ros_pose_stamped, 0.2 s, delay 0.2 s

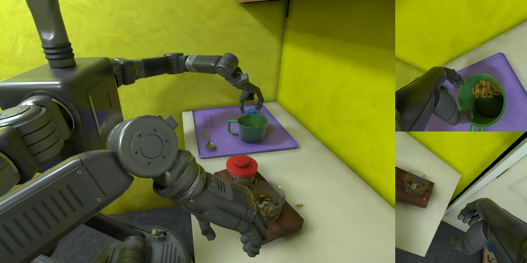R 393 -351 208, -1 0 -100, 100 0 -1, 40, tips 15 19 124, 21 75 125, 5 74 125, -12 74 122, -27 77 109. L 572 275 143, -1 0 -100, -94 -34 1, 59, tips 15 -10 124, 24 -84 125, 7 -84 125, -10 -40 66, -21 -39 59. Base. Camera 364 -582 541, -3 87 -50, 100 -1 -8
right_pose: {position: {x: 0.3925, y: -0.3509, z: 0.2081}, orientation: {x: -0.706, y: -0.709, z: 0.001, w: 0.003}}
right_gripper: {position: 0.0400}
right_thumb: {thumb_x: 0.0151, thumb_y: 0.0194, thumb_z: 0.1241}
right_index: {index_x: 0.0211, index_y: 0.0746, index_z: 0.1254}
right_middle: {middle_x: 0.0045, middle_y: 0.0742, middle_z: 0.1250}
right_ring: {ring_x: -0.0120, ring_y: 0.0744, ring_z: 0.1217}
right_little: {little_x: -0.0271, little_y: 0.0767, little_z: 0.1093}
left_pose: {position: {x: 0.5724, y: 0.2748, z: 0.1432}, orientation: {x: 0.818, y: -0.575, z: -0.005, w: 0.004}}
left_gripper: {position: 0.0592}
left_thumb: {thumb_x: 0.0152, thumb_y: -0.0096, thumb_z: 0.1240}
left_index: {index_x: 0.0241, index_y: -0.0836, index_z: 0.1249}
left_middle: {middle_x: 0.0066, middle_y: -0.0840, middle_z: 0.1250}
left_ring: {ring_x: -0.0099, ring_y: -0.0401, ring_z: 0.0658}
left_little: {little_x: -0.0212, little_y: -0.0390, little_z: 0.0594}
base: {forward: 0.0000, left: 0.0000, turn_left: 0.000}

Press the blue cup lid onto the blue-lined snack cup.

right_pose: {position: {x: 0.3925, y: -0.3509, z: 0.2080}, orientation: {x: -0.706, y: -0.709, z: 0.001, w: 0.003}}
right_gripper: {position: 0.0403}
right_thumb: {thumb_x: 0.0153, thumb_y: 0.0186, thumb_z: 0.1243}
right_index: {index_x: 0.0211, index_y: 0.0748, index_z: 0.1252}
right_little: {little_x: -0.0271, little_y: 0.0766, little_z: 0.1093}
left_pose: {position: {x: 0.6006, y: 0.3683, z: 0.1329}, orientation: {x: 0.827, y: -0.562, z: -0.005, w: 0.002}}
left_gripper: {position: 0.0594}
left_thumb: {thumb_x: 0.0152, thumb_y: -0.0097, thumb_z: 0.1240}
left_index: {index_x: 0.0241, index_y: -0.0838, index_z: 0.1249}
left_middle: {middle_x: 0.0066, middle_y: -0.0842, middle_z: 0.1250}
left_ring: {ring_x: -0.0099, ring_y: -0.0400, ring_z: 0.0653}
left_little: {little_x: -0.0209, little_y: -0.0389, little_z: 0.0594}
base: {forward: -0.0001, left: 0.0000, turn_left: 0.000}
